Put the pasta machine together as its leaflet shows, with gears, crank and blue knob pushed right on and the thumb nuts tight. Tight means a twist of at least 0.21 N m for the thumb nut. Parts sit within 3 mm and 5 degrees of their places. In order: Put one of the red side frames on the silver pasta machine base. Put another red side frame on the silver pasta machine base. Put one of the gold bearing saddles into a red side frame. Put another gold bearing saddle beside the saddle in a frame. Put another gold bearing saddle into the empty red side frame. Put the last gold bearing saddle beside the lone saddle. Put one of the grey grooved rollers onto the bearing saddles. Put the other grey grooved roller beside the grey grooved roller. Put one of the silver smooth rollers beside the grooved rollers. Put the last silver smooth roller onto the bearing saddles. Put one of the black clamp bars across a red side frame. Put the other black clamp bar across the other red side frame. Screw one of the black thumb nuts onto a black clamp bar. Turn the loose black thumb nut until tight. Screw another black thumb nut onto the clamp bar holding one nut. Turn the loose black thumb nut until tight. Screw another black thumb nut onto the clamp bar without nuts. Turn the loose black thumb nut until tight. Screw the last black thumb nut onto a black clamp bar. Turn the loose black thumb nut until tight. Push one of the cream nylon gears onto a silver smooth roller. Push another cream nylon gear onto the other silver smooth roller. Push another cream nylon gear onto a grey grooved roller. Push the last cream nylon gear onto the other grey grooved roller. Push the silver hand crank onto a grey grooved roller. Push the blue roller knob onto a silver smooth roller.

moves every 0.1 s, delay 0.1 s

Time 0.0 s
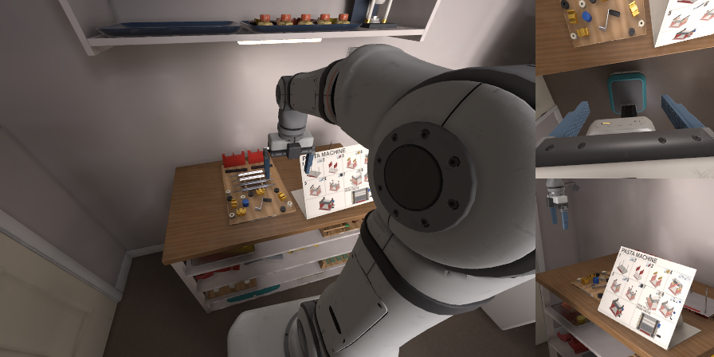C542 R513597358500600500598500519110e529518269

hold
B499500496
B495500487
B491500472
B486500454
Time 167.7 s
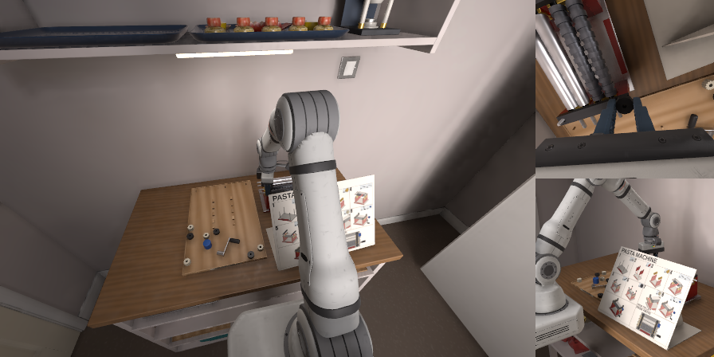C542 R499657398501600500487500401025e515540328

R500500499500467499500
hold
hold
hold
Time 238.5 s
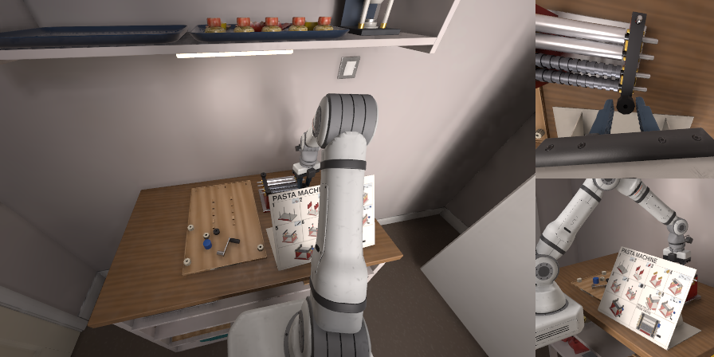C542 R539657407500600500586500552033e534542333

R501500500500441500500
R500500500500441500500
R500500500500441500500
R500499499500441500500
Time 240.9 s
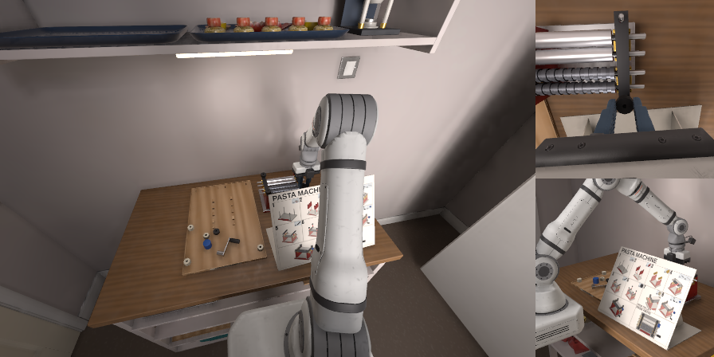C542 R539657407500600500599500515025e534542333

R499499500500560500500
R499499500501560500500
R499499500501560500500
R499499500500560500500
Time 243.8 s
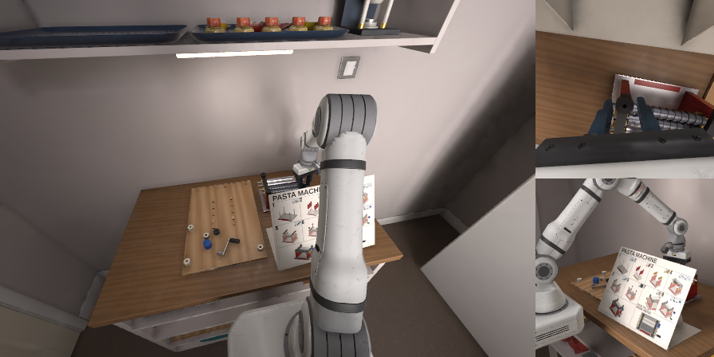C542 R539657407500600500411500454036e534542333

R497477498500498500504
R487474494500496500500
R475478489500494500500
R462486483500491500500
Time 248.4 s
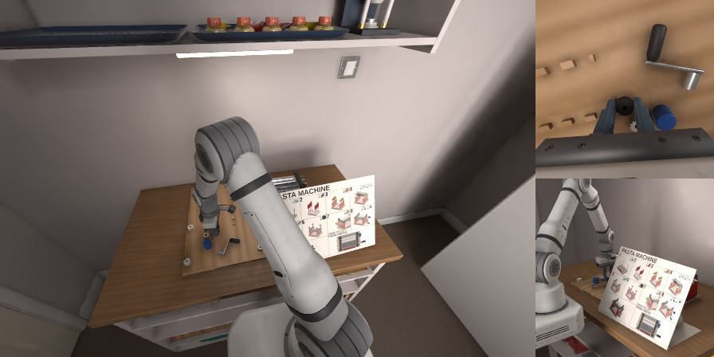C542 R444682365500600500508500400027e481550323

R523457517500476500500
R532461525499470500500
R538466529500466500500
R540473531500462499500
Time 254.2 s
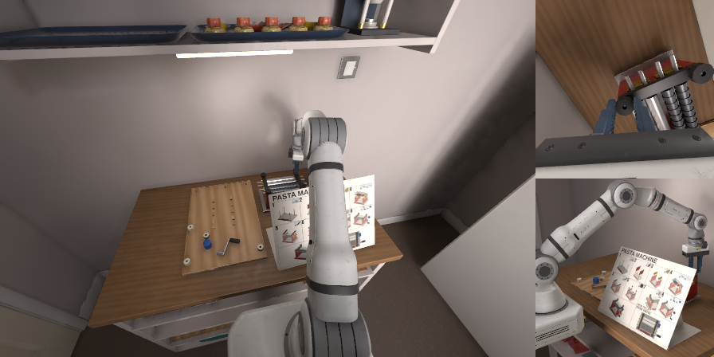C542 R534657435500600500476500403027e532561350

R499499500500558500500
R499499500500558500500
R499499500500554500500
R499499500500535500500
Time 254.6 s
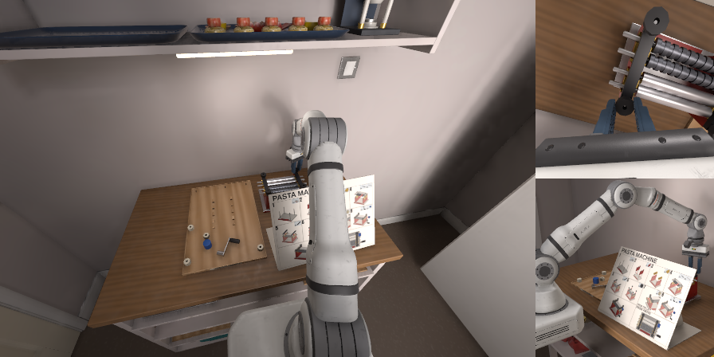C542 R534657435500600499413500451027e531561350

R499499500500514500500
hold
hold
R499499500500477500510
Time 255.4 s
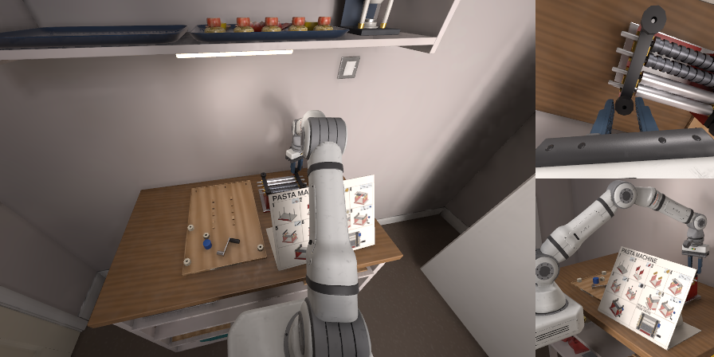C542 R534657435500600500423500436034e531561350

R501500500499440500500
R501500500499441500500
R500500500500441500500
R500500500500441501500
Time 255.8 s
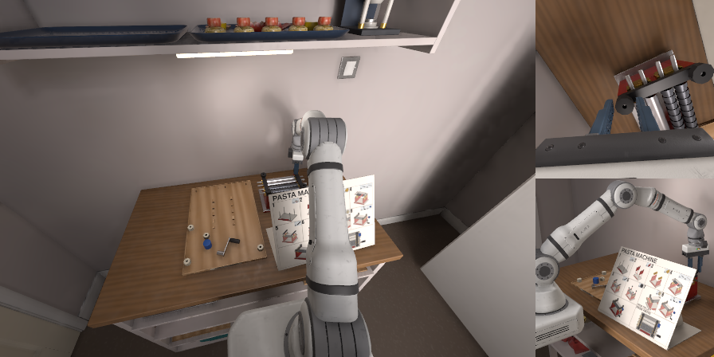C542 R534657435501600499508499400034e531561350

R500499499500440500500
R500499500499440500500
R500499500499441500500
R500500500500441500500
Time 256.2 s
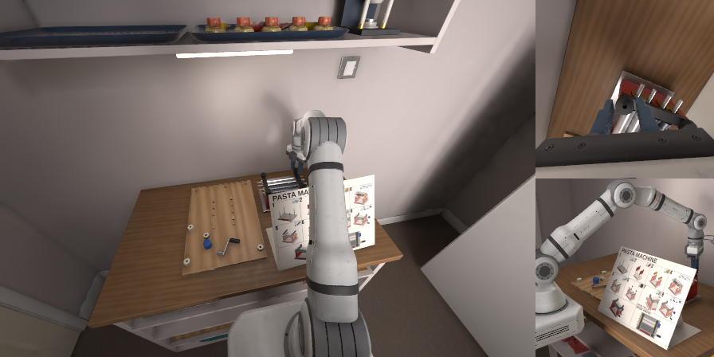C542 R534657435500600500572499431034e531561350

R500500499500441500500
R500500499500440500500
R500500500500440500500
R500500500500441500500
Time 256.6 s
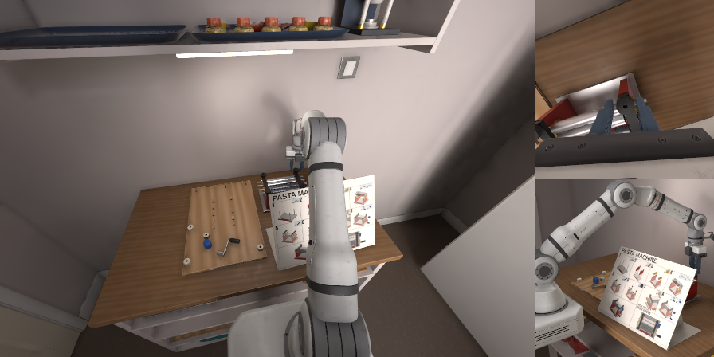C542 R534657435500600500600500507034e531561350

R500499500499441500500
R500499500499441500500
R500500500500440500500
R500500500500440500500
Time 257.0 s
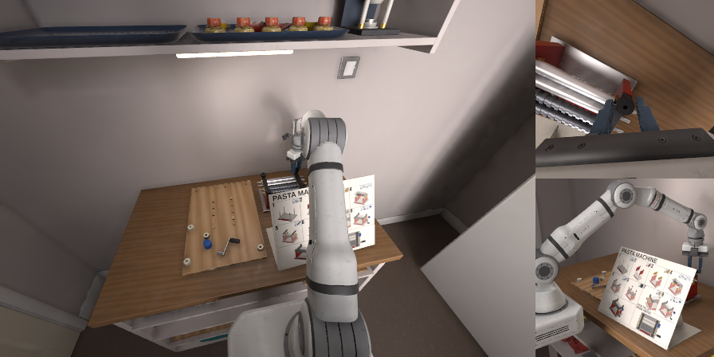C542 R534657435500600499562500578034e531561350

R500499499500441500500
R500500500500441500500
R501500500500441500500
R501500500500440500500
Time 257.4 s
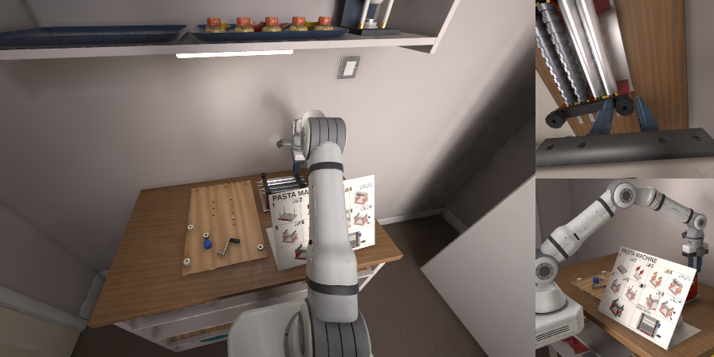C542 R533657435500600500484500599034e531561350

R500500499500440500500
R500500499500441500500
R500499500499448500467
R500499500500487500500
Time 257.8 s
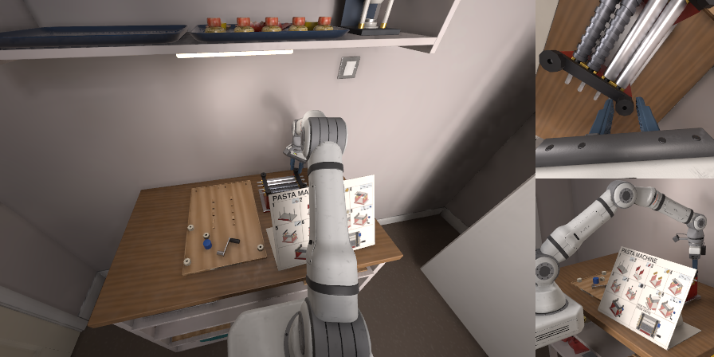C542 R534657435500600500416500554034e531561350

R500500500500529500500
R499500500500554500500
R499500500500559500500
R499500500501560500500
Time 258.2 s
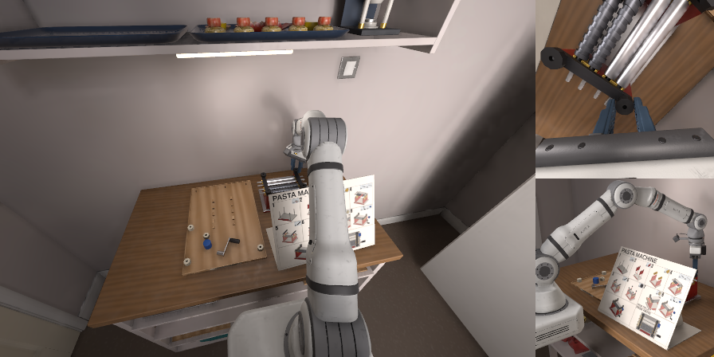C542 R534657435501600499427501568027e531561350

R499500500501560500500
R499500500500560500500
R499500500500559500500
R499500500501559500500
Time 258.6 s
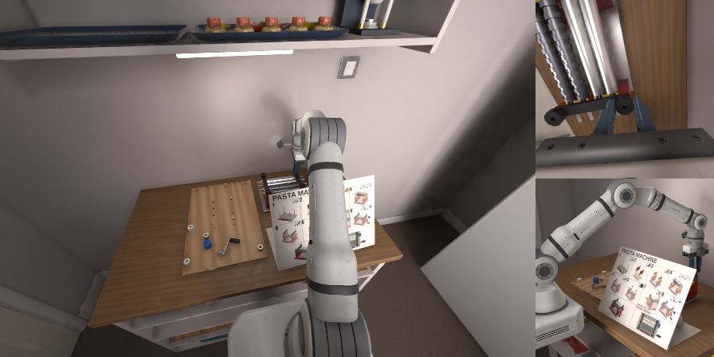C542 R534657435501600499502501600027e531561350

R499500500501560500500
R499500500501560500500
R499500500501559500500
R499500500501559500500
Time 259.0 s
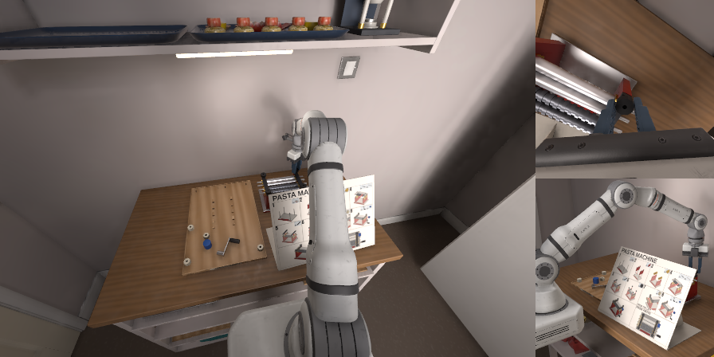C542 R534657435500600499575500566027e531561350

R499500500500560500500
R499500500500560500500
R499499500500559499500
R499499500500559499500
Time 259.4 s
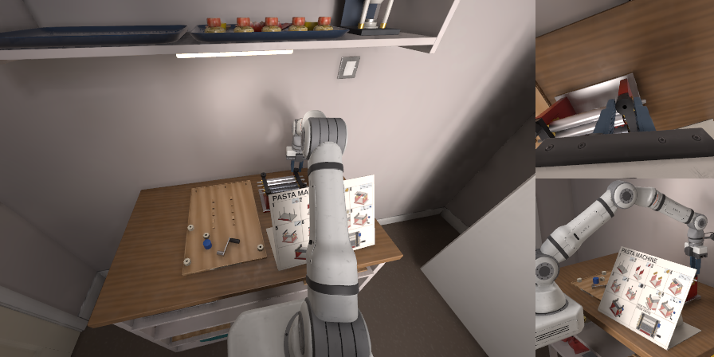C542 R534657435500600499598500478027e532561350

R499499500500559499500
R499499500500560500500
R499499500500560500500
R500499500500560500500
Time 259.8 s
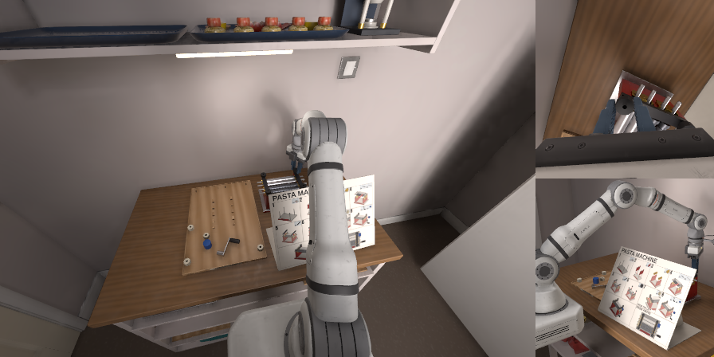C542 R534657435500600499550499413027e531561350

R500499500500559500500
R500499500500559499500
R500499500500559499500
R500499500500560500500
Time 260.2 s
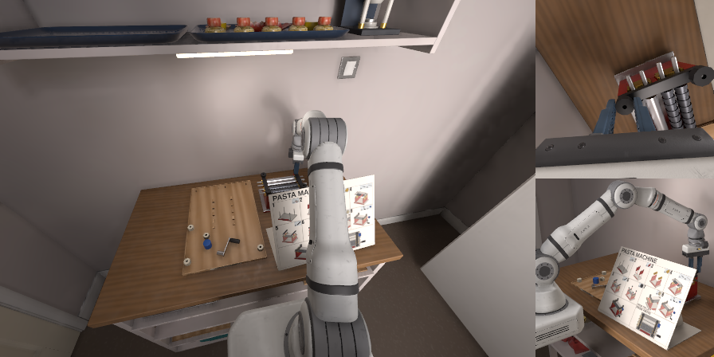C542 R534657435500600499480499402027e532561350

R500499500501560500500
R499499500501559499500
R499499500501555500500
R499499500500536500500
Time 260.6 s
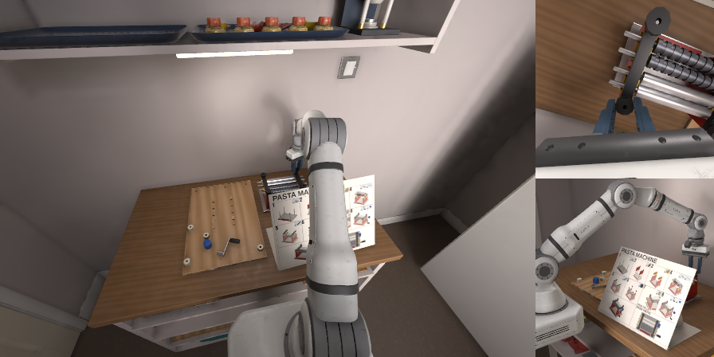C542 R534657435500600499414500449027e532561350

R499499500500515500500
hold
hold
R499499500500477500510
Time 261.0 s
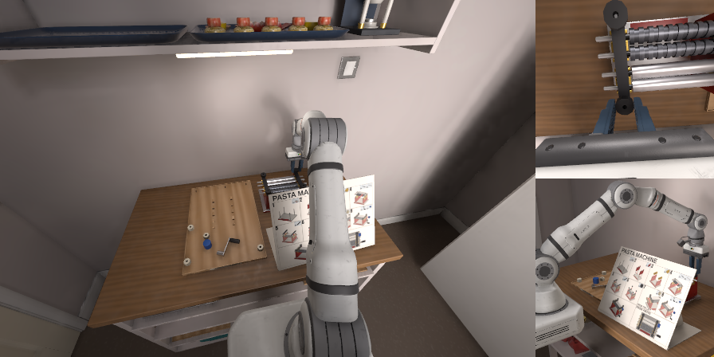C542 R534657435500600499402500479027e532561350

R499499500500454500507
R499499500500441500500
R500500499500440500500
R501500499500440500500
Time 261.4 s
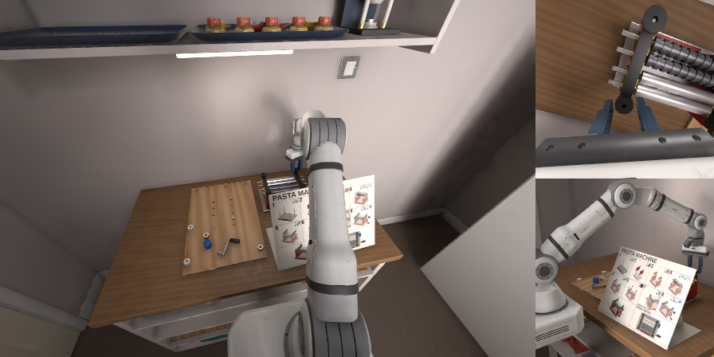C542 R533657435500600499424500435034e532561350

R501500499500441500500
R500499500500441500500
R500500500500441500500
R500500500499441500500
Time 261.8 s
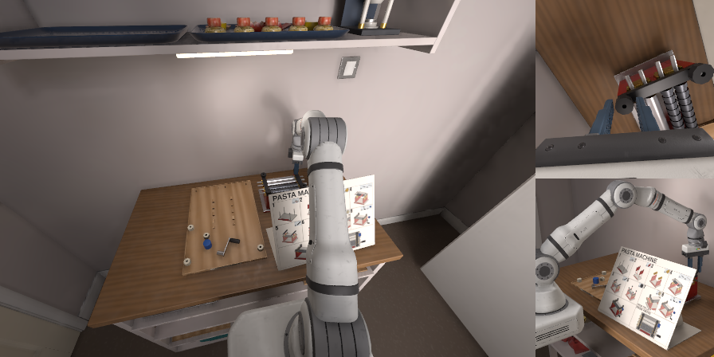C542 R534657435501600500498500400034e531561350

R500500499499441500500
R500500500499440500500
R500499500500440501500
R500500500500441500500
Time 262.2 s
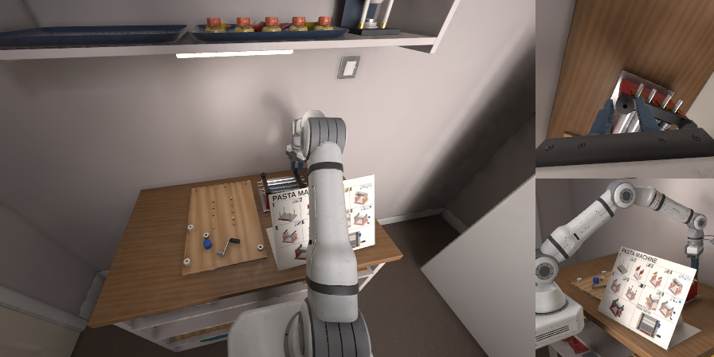C542 R534657435501600499572499431034e531561350

R501500500500441500500
R500500499500441500500
R500499500499441500500
R500499500500441500500
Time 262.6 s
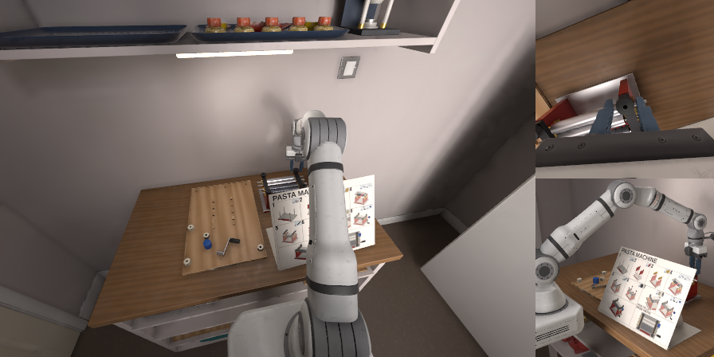C542 R534657435500600500600500507034e532561350

R500500500500440500500
R500500499500440500500
R500500499499441500500
R500500500500441500500
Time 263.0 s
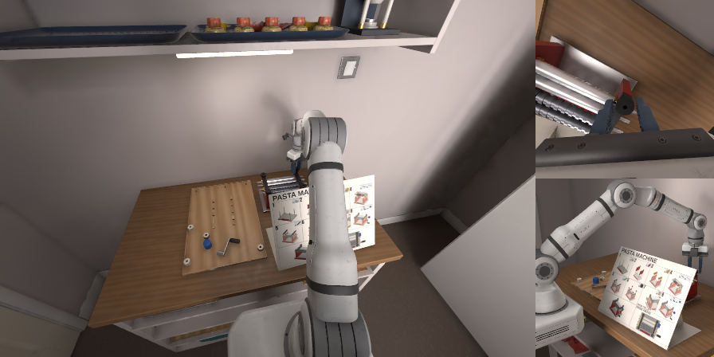C542 R534657435500600500562500579034e531561350

R500500500500441500500
R500499500500441500500
R500499500500441500500
R500500500500440500500
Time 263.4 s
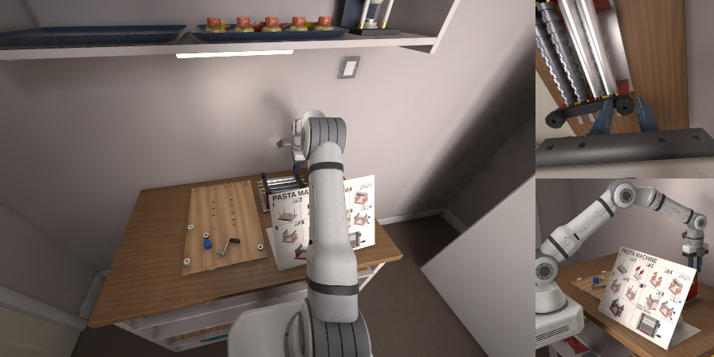C542 R534657435500600500484500599034e531561350

R500500500500440500500
R500499500500441500500
R500499500500449500466
R500500499500487500500
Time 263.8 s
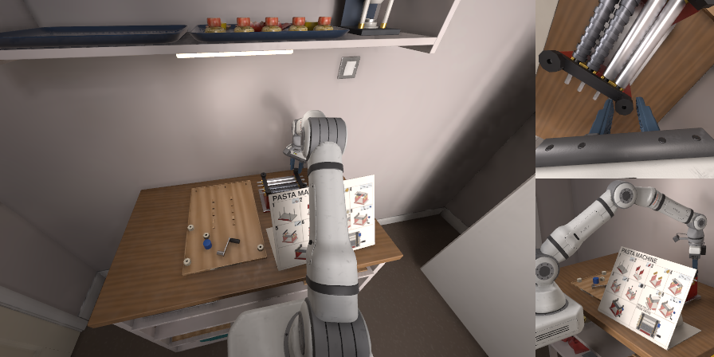C542 R534657435500600500416500554034e531561350

R500500499500529500500
R499500500500554500500
R499500500500560500500
R499500500500561500500
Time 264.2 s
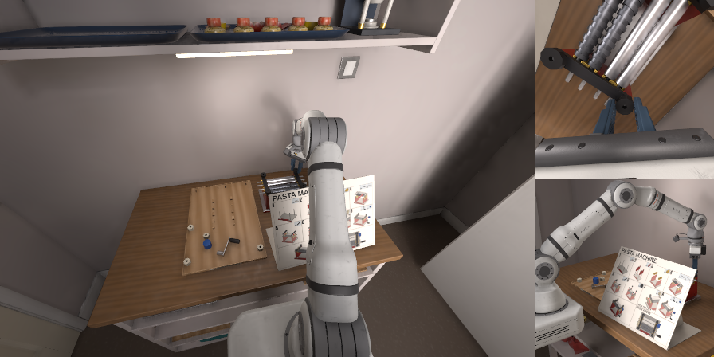C542 R534657435501600500427501568027e531561350

R499500500500560500500
R499500500500560500500
R499500500500560500500
R499500500500560500500
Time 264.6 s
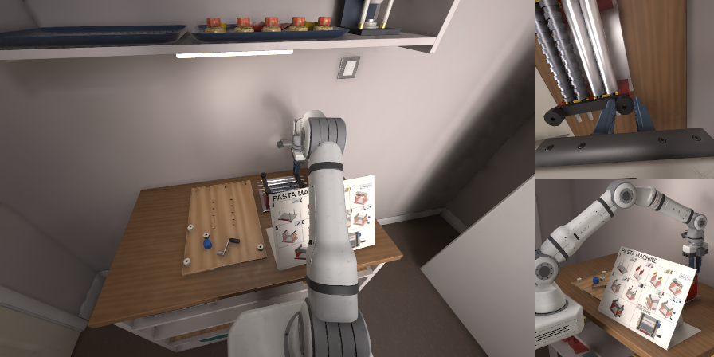C542 R534657435500600499501501600026e531561350

R499500500500560500500
R499500500500561500500
R499500500501561500500
R499500500501560500500
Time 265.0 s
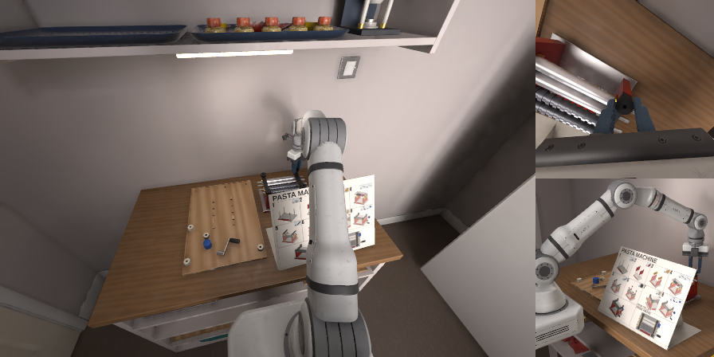C542 R534657435500600499575500566026e531561350

R499500500500560499500
R499500500500560500500
R499500500500560500500
R499500500500560500500
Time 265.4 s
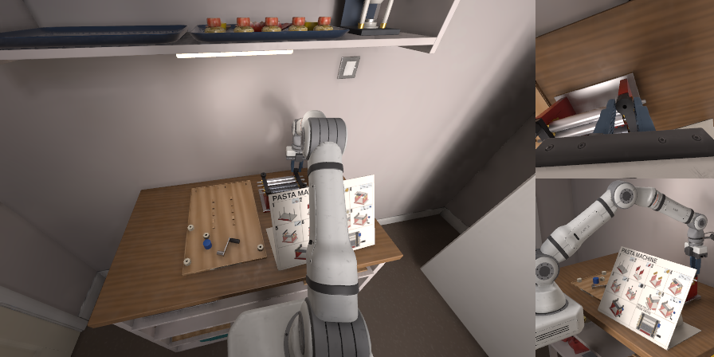C542 R534657435500600499599500489026e531561350

R499500500500560500500
R499500500500559500500
R499500500500559500500
R499499500500559499500
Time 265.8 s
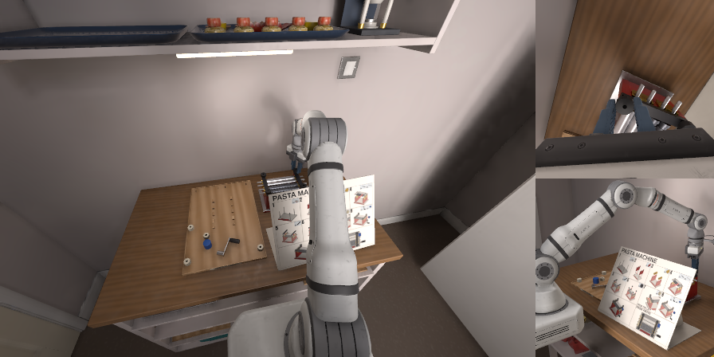C542 R534657435500600499558499419026e532561350

R499499500500560499500
R499499500500560500500
R499499500501560500500
R499499500501559500500
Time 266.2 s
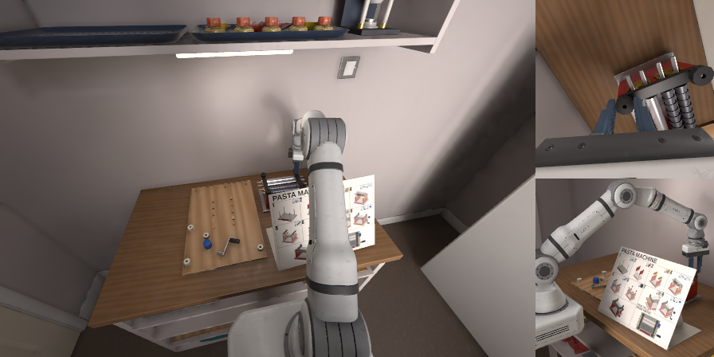C542 R534657435500600499469499405026e531561350

R499499500501559500500
R499499500501559500500
R499499500501556500500
R499499500501537499500
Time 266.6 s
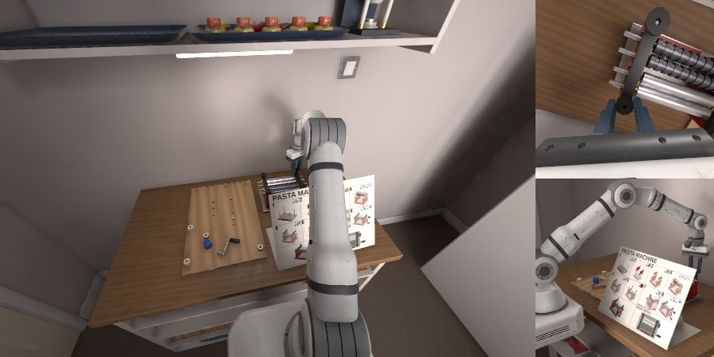C542 R534657435500600499414500450026e532561350

hold
R499499500500503500500
R499499500500500500500
hold
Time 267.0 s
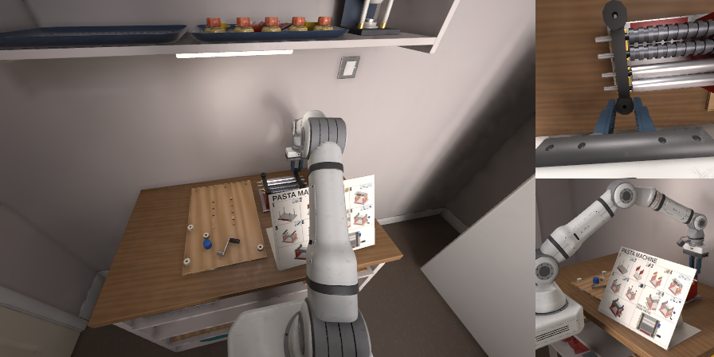C542 R534657435500600499402500481026e531561350

R499499500500496500510
R499499500500478500507
R499499500500458500500
R500499500500446500500
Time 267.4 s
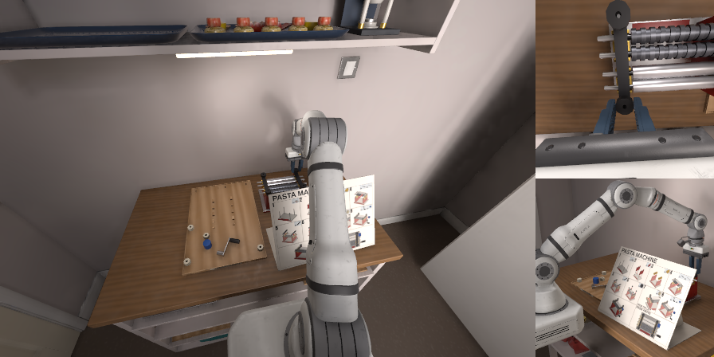C542 R533657435500600500407500463033e531561350

R501500499500444500500
R501500499500444500500
R500500500500444500500
R500500500499444500500
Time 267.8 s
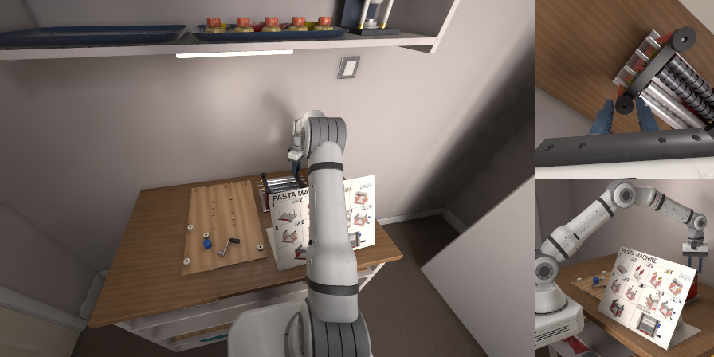C542 R534657435500600500452500412033e531561350

R500500500499445500500
R500500500500445500500
R500499500500445500500
R500499499500444500500
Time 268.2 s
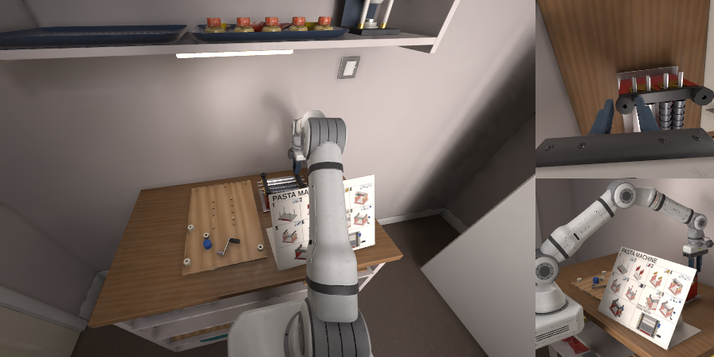C542 R534657435500600500527500404033e531561350

R500500500499444500500
R500500500499445500500
R500500500500445500500
R500499499500444500500
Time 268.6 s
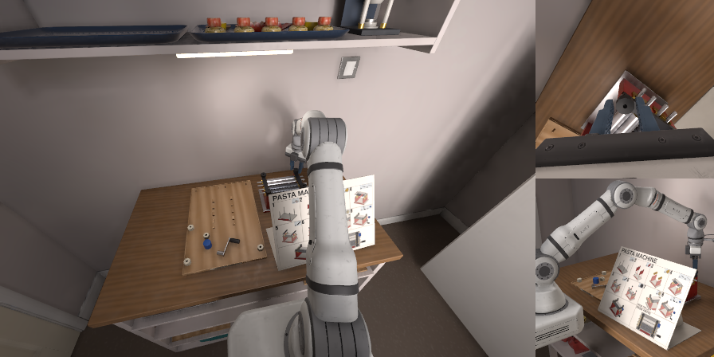C542 R534657435501600499591499459033e531561350

R500499499500444500500
R500500500499445500500
R500500500499445500500
R500500500500445500500
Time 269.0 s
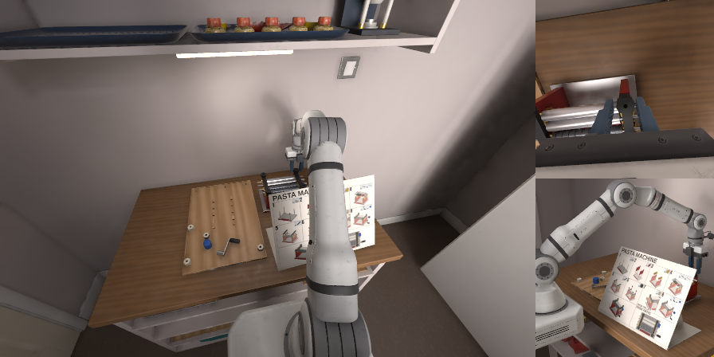C542 R534657435501600499594500535033e531561350

R500499500500444500500
R500500500500444500500
R500500500500445500500
R500500499500445500500
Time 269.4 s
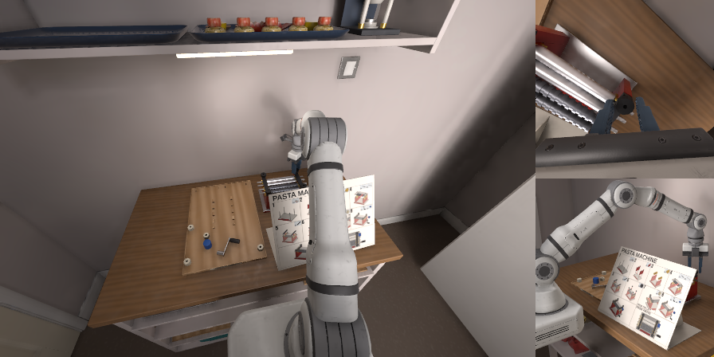C542 R534657435501600500550500586033e531561350

R501499499500445500500
R500500500499444500500
R500500500499444500500
R500500500500444500500
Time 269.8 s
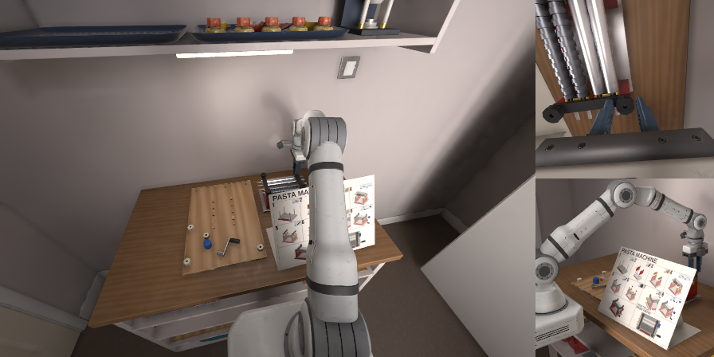C542 R534657435500600499466501594033e531561350

R500499500500445500500
R500499500500445500500
R500500500500452500467
R500500500500489500500
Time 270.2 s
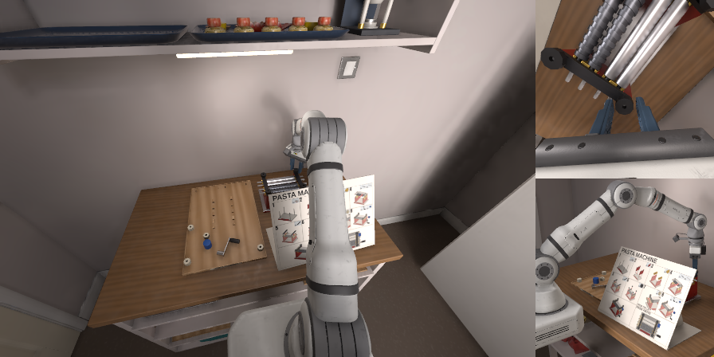C542 R534657435501600500414501552033e531561350

R500499499500530500500
R499499500500554500500
R500499500500560500500
R500499500501561500500
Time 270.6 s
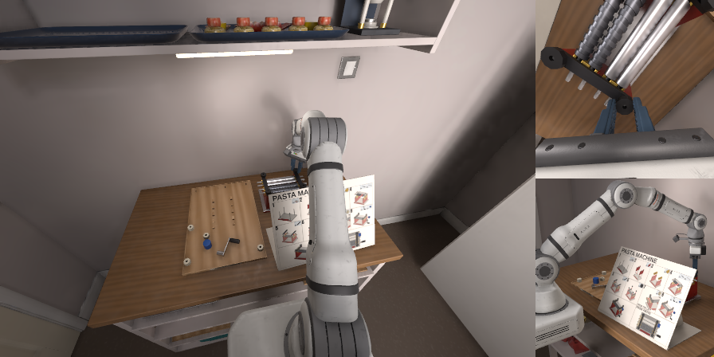C542 R534657435501600499426501567025e531561350

R500499500501560500500
R500499500501559500500
R500499500501559500500
R500499500501560500500
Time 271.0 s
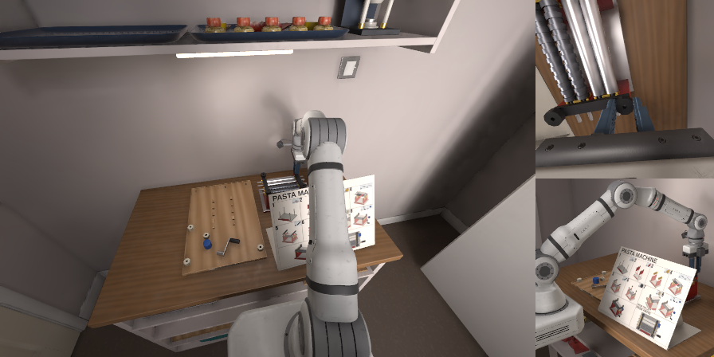C542 R534657435500600499511501599025e532561350

R500499500501560499500
R500499500501559499500
R500499500501559499500
R500499499501560499500
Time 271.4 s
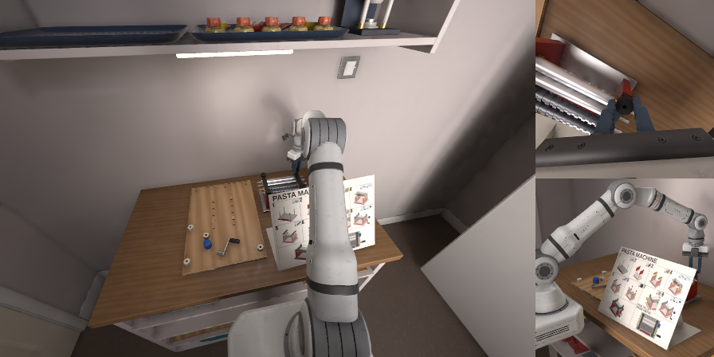C542 R534657435500600499575501566025e532561350

R500499499501560499500
R499499499500559499500
R499499499500559500500
R499499499500559500500
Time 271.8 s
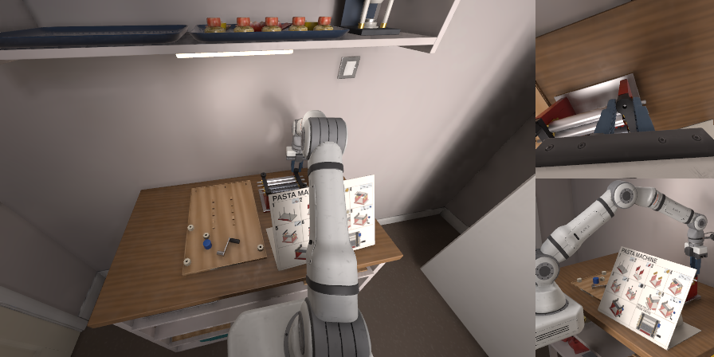C542 R534657435500600500599500489025e532561350

R499499499500560500500
R499499499500560500500
R499499499500559499500
R499499499500559499500
